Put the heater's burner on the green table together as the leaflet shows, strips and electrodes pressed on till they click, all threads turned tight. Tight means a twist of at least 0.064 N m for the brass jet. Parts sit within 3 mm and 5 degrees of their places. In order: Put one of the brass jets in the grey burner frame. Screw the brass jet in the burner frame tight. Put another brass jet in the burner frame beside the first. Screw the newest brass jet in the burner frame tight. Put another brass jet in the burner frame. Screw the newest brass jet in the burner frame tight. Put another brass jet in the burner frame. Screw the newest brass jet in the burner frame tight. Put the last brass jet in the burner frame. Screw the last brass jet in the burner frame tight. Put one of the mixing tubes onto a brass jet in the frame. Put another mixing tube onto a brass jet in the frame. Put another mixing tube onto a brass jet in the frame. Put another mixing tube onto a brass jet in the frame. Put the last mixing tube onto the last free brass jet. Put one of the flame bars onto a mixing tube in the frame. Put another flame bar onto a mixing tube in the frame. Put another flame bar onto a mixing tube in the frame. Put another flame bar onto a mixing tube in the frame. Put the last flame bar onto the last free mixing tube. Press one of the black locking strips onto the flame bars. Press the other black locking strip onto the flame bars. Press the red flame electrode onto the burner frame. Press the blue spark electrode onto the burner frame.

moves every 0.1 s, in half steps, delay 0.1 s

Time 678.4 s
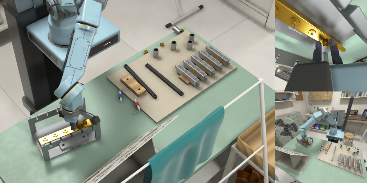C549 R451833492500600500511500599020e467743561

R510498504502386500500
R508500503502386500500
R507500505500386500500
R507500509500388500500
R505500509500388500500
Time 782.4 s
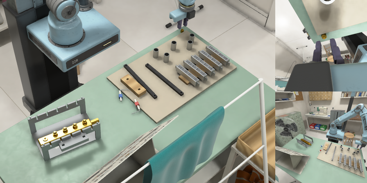C549 R562836635500600500418500443022e501739664

R500528500
R498520500
hold
R498502498
hold
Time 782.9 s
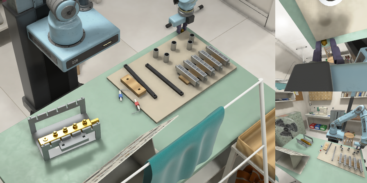C549 R562842635500600500418500443022e504742664

R500500500500500500478
hold
hold
hold
hold
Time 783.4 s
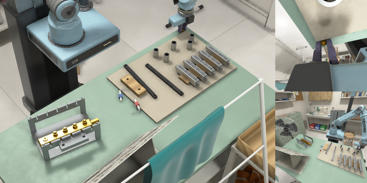C549 R562842635500600500418500443014e504742664

hold
hold
hold
hold
R498500500e500488476
Re499480457
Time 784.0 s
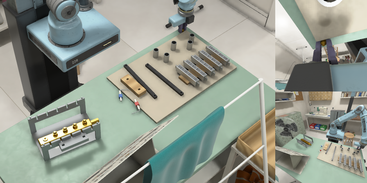C549 R562842635500600500418500443013e504742664

Re499482457
Re501486460
Re500488462
R500500500502500500500e500490462
Re500490462
